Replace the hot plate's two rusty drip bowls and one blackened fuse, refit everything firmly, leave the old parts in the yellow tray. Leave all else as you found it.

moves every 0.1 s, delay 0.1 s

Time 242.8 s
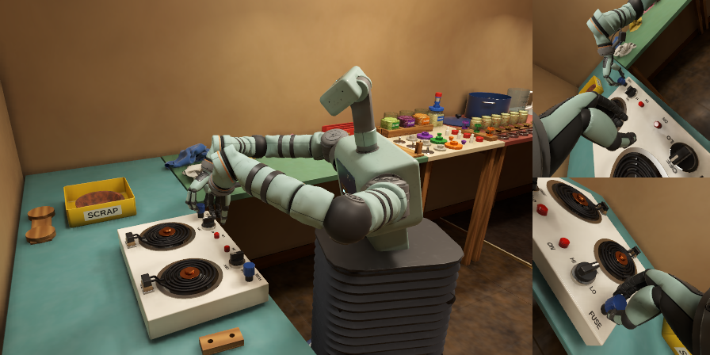C522 R448644537501600500412500452020t512523604i520555605m506556605e492616618 L471623479500600500549500413022t513478604i517443606m503443606e540590417

R501499501501553500500t502518494i498488497m499491497
R501499501501554500500t502517495i498489497
R501499500501554500500t502516495m500492497
R501498501501547500500t501508498i499495499m500496499
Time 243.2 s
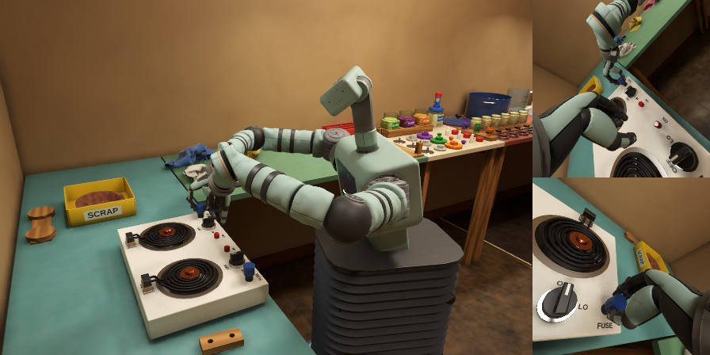C522 R448644537501600499402501522020t512523604i521555605m505556604e489607608 L471623479500600500549500413022t513478604i517443606m503443606e540590417

R502498501501536500500t500501500i500501500m501500500
R502498501501523500500t500499500i500501500m500501500
R501498502501510500500t500499500i500501500m500501500
R501498502501497500500t500498500i500502500m500502500
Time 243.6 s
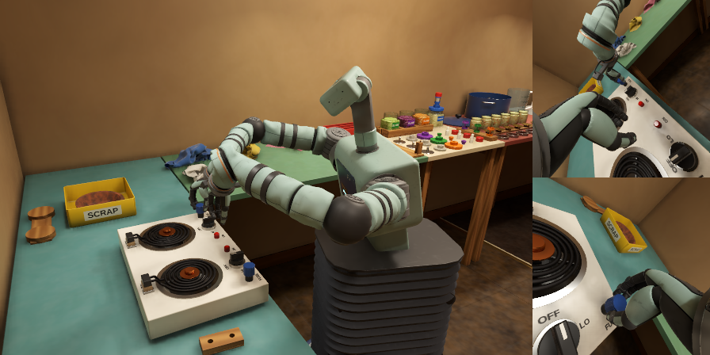C522 R448644537500600500423500564024t512521604i521557606m505558605e489595594 L471623479500600500549500413022t513478604i517443606m503443606e540590417

R501498502500483500500t500498500i500503500m500503500
R501499501500469500500t501495500i499506499m500505500e497529526
R502499501500457500500i499504499m500503500
R501499502500450500500i499502500
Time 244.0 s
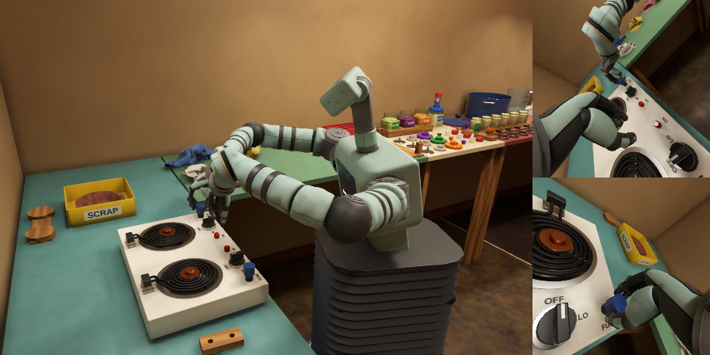C522 R448644537500600500403500525033t512517604i521562605m505562605e489605604 L471623479500600500549500413022t513478604i517443606m503443606e539590417

R501498502500447500500t500499500
R501498501500446500500
R501498501499446500500
R501499501499447500500
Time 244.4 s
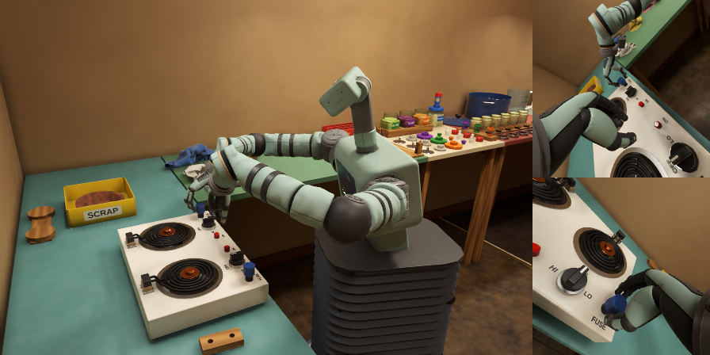C522 R449644537500600501416501446034t513516604i520563605m505562605e492618618 L471623479500600500549500413022t513478604i517443606m503443606e540590417

R500499501499447500500
R500499500499446500500
R501499500500447500500
R501499500500447500500e493503468
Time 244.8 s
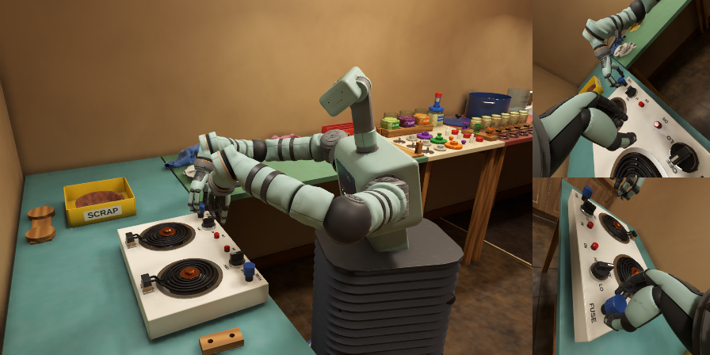C522 R448644537500600501481501402034t513516604i520563605m505562605e492623615 L471623479500600500549500413022t513478604i517443606m503443606e539590417

R501498500500447500500
R502498500500452501500t500505500i500495500m500496500
R502498500499463501500
R501498500500477500500i500494500m500496500
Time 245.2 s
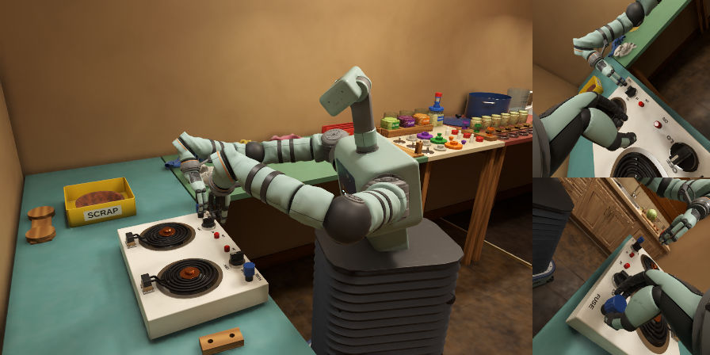C522 R448644537500600499549499413028t513519604i520559606m505559605e489619600 L471623479500600500549500413022t513478604i517443606m503443606e540590417

R501498501501490500500t500504500i500494500m500496500
Rt500499500i500494500m500496500
Ri500499499m500496500
R502499501500501501500t500506499i499496499m500498500
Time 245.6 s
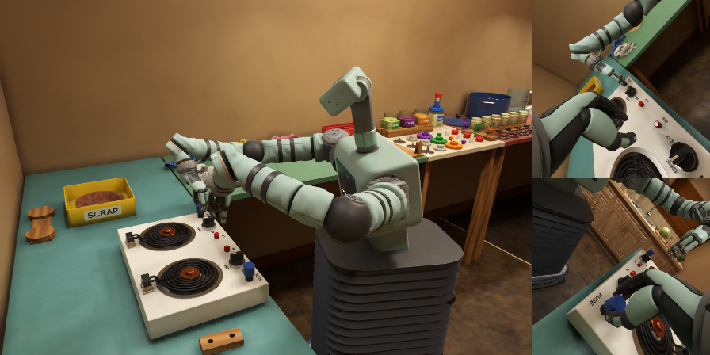C522 R448644537500600500557500418024t513519604i520555606m505556605e489617597 L471623479500600500549500413022t513478604i517443606m503443606e540590417

Rt501519495i498490497m500493497
Rt502525492i498487496m499490495
hold
Ri498487496m500490496
R501498501
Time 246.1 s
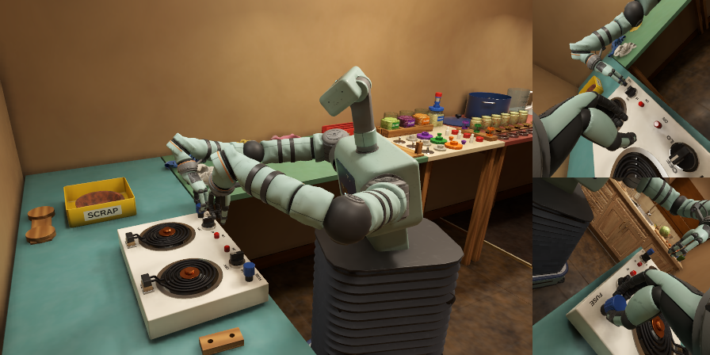C522 R448644537500600500556500417020t513522604i520554605m505555604e489618597 L471623479500600500549500413022t513478604i517443606m503443606e540590417

R501498501500502500500
R502498501500511500500
R502498501500523500500
R501498501500536500500
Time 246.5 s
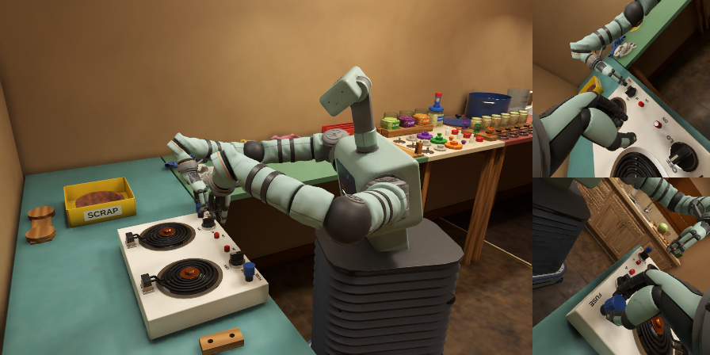C522 R448644537500600500545500411020t512522604i520554605m506555605e489620602 L471623479500600500549500413022t513478604i517443606m503443606e540590417

R501498502500547500500t503524491i498486495
R501499502500552500500t504527490i498484495m499488495
R501499501499552500500t504530488i497483494m499486494e507501527
R502499501499552500500t505531487i496482493m499485493
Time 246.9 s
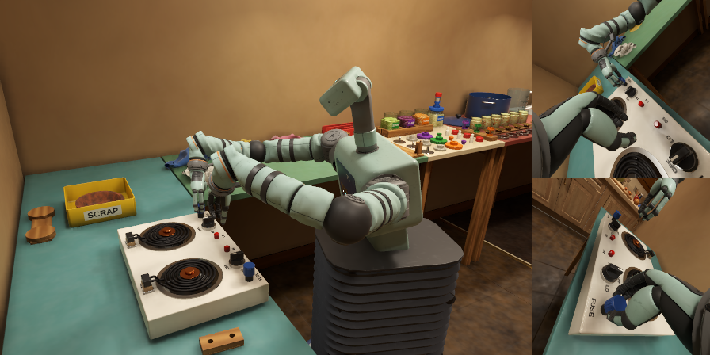C522 R448644537500600501486501401020t512522604i521554606m506555605e492622614 L471623479500600500549500413022t513478604i517443606m503443606e540590417

R502499501500551500500
R501498501500541500500
R501498502500530501500
R501498502500516501500
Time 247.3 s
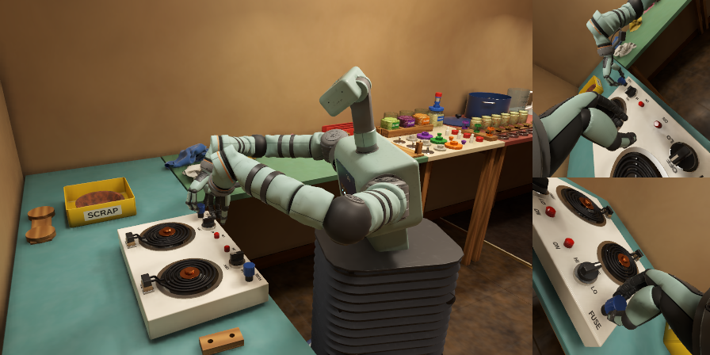C522 R448644537500600500421500439019t511522604i519554606m505555605e492616619 L471623479500600500549500413022t513478604i517443606m503443606e540590417

R501498502500505500500
hold
hold
R501498502501507500500
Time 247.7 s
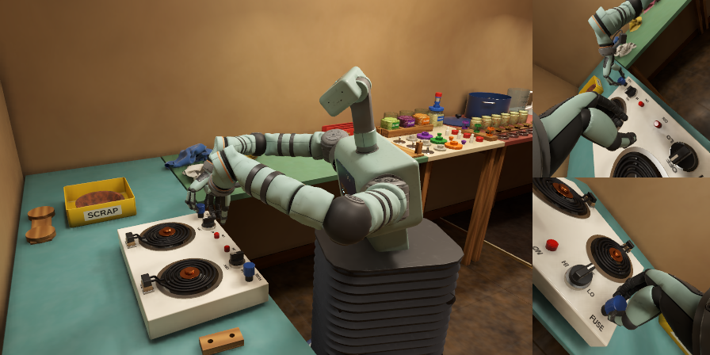C522 R448644537500600499415500447019t510523604i519554606m505555605e492616619 L471623479500600500549500413022t513478604i517443606m503443606e540590417

R501498502501515500500t508531486
R501499502500523500500e496495488
R501499502500528500500
R501498502500525500500
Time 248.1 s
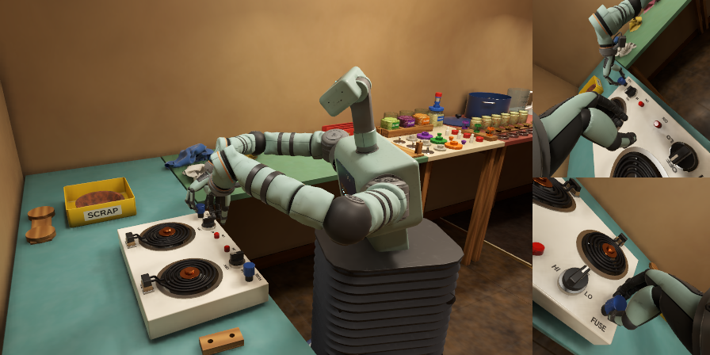C522 R448644537500600500406500465019t510523604i519554606m505555605e491614616 L471623479500600500549500413022t513478604i517443606m503443606e540590417

R501498503501519500500
R501498503501510500500t513530487m499483493
R501498504
Rt517530487m499483492
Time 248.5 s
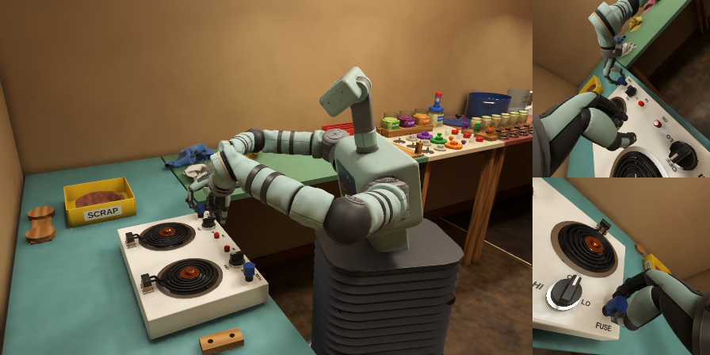C522 R448644536500600500400500492018t505524603i520552605m506556605e490610611 L471623479500600500549500413022t513478604i517443606m503443606e540590417

hold
R502498502500500500500
Rt517531486m498482492
hold
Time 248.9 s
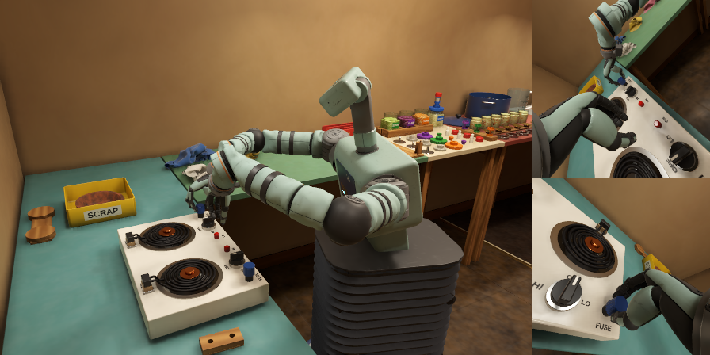C522 R448644536499600499400499491018t506524603i520553605m506556605e490610612 L471623479500600500549500413022t513478604i517443606m503443606e540590417

Rt518531486
R502498501500500500500
Rt519531486
hold
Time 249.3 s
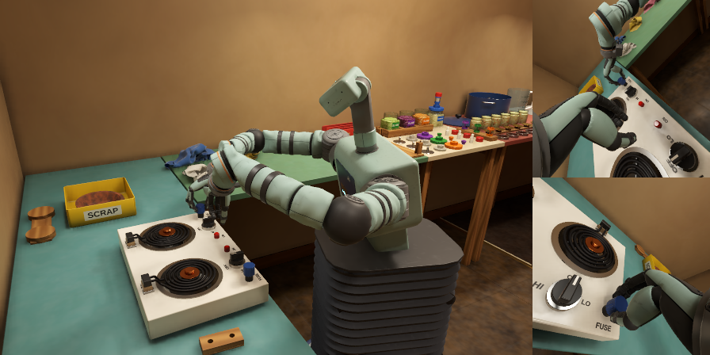C522 R448644536499600499400499490019t506523603i520553605m506556605e490610612 L471623479500600500549500413022t513478604i517443606m503443606e540590417

Rt520532485
R502498501500500500500
hold
Rt504523489i498483492m498481491
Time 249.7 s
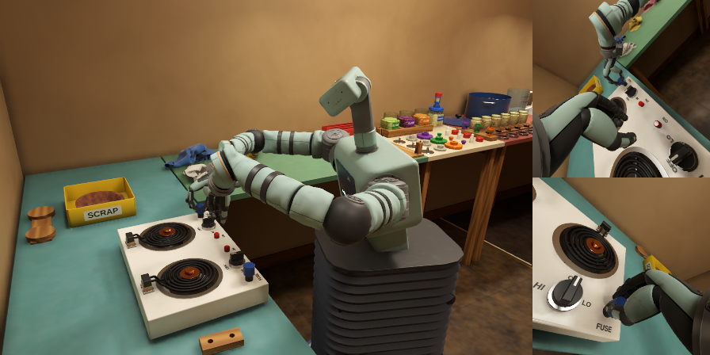C522 R448644535499600499401499490000t526544596i519549604m505554604e490611611 L470623479500600500549500413022t513478604i517443606m503443606e540590417

Rt491505498i499488495m499487494
Rt490504500i498486495m500486494
R506497503
Rt491505499i498485494m500484494
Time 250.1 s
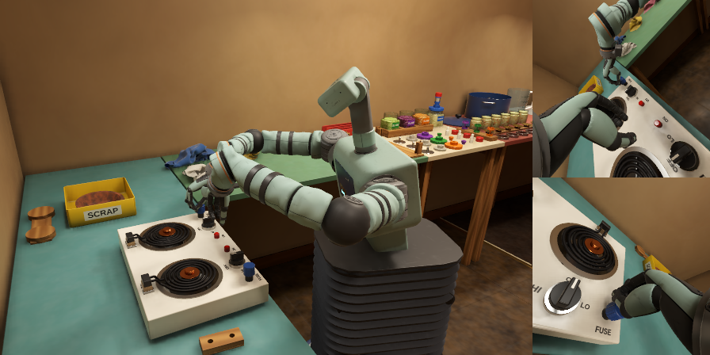C522 R447644535499600499400499490000t526548595i519547604m504552604e490610611 L470623479500600500549500413022t513478604i517443606m503443606e540590417

Rt492506496i498485494m500485493
Rt494506496i497486495
R503498503501495499500t493500499i497493498m500491496
R504498505502487499500t492482506i500507502m500504500
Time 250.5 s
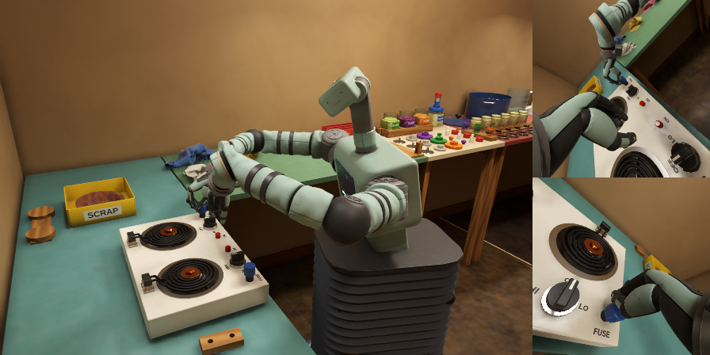C522 R448644536500600499401499487000t525547595i517546605m505549604e490611612 L471623479500600500549500413022t513478604i517443606m503443606e540590417

R504498506501482500500t491466507i502520502m501516501
R504499506500480500500t490462508i501521502m501518501
R503501506500486500500t488457508i501515500
R502503506t485455507m500505500
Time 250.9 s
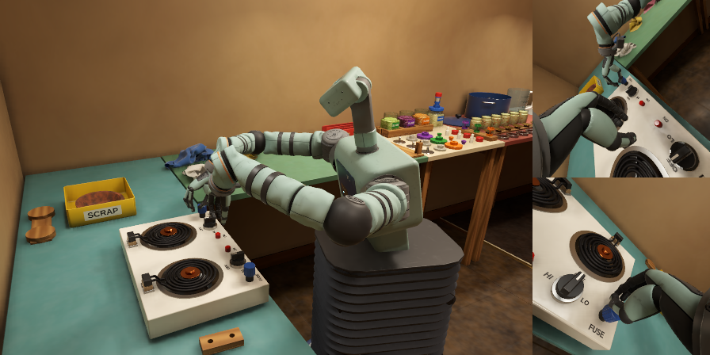C522 R448642536500600499406499465013t525539595i519565607m505564605e491613615 L471623479500600500549500413022t513478604i517443606m503443606e540590417

R502498506501498499500t483454505i501501499
R501487505t482471499
R500470501t497503501
R501457499t503516502
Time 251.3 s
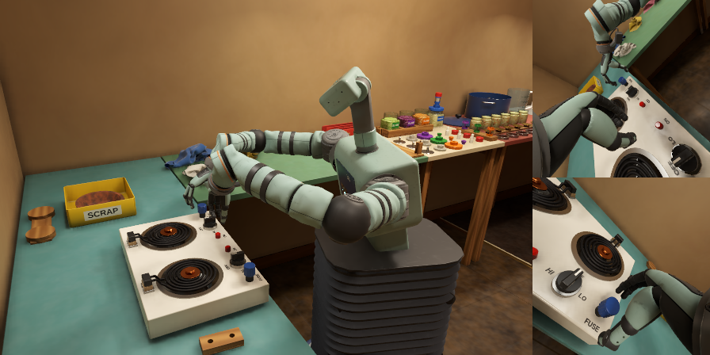C522 R448637538500600500407500462060t507494602i520567606m505567605e491610616 L471623480500600500549499413022t513478604i517443606m503443606e539590417

R505450500500497501500t506517502i500499499
R509450502500493501500t503503501i500506499m500507500
R512465504500488500500t502492500i500512499m500512500
R515484506500484500500t501486500i500517500m500516500
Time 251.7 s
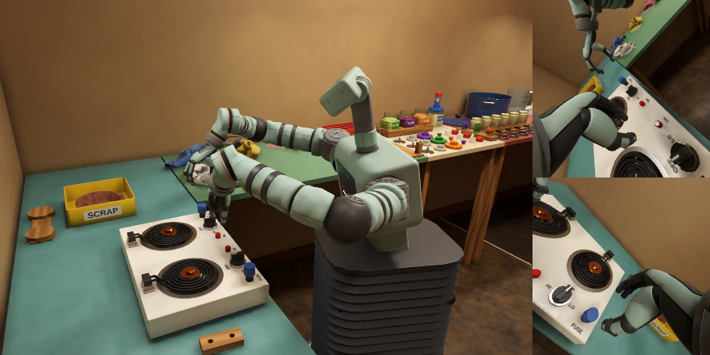C522 R451618538499600500412500453055t512505605i520573606m505573605e492599616 L471623479500600500549500413022t513478604i517443606m503443606e540590417

R518496507500482500500t500488500m500513500
R519499506500481499500i500507500
R518498505500482499500
R517498505500483500500
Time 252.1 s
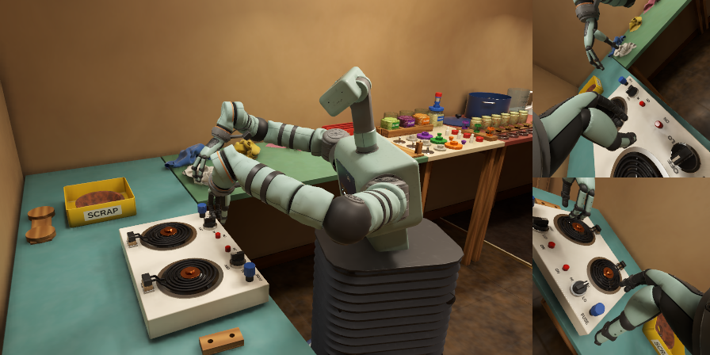C522 R459617540500600500428500430079t512494604i520586605m505585605e493602622 L471623479500600500549500413022t513478604i517443606m503443606e539590417

R513499504500487500500
R509499503500491499500
R505499502500495499500
hold
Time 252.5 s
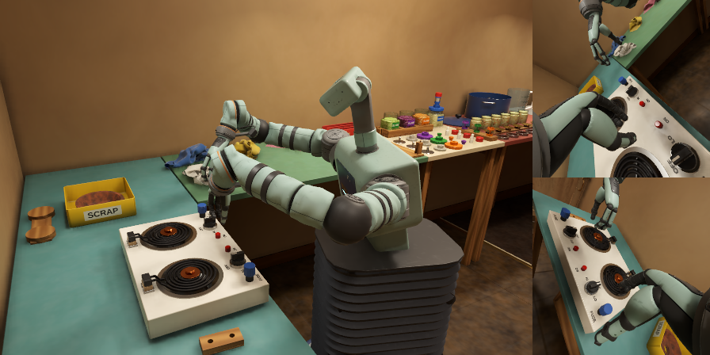C522 R463617541500600500440500420079t512494604i520585606m505586605e494604624 L471623479500600500549500413022t513478604i517443606m503443606e539590417

hold
hold
hold
hold
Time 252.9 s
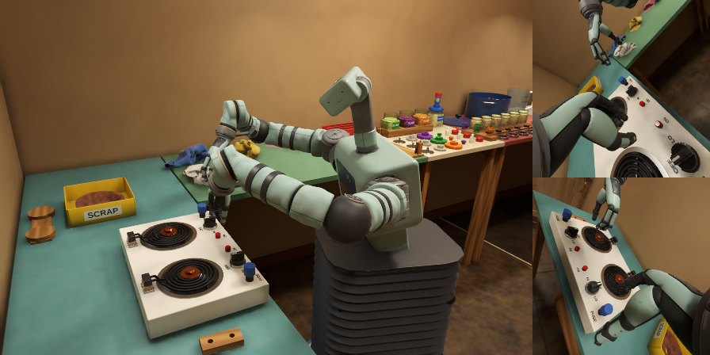C522 R463617541500600500440500420079t512494604i520585606m505586605e494604624 L471623479500600500549500413022t513478604i517443606m503443606e539590417

hold
R501499500
hold
hold
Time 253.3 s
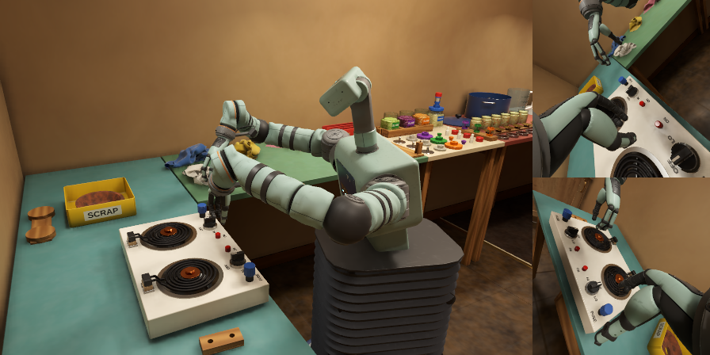C522 R463617541500600500440500420079t512494604i520585606m505586605e494605624 L471623479500600500549500413022t513478604i517443606m503443606e539590417

done
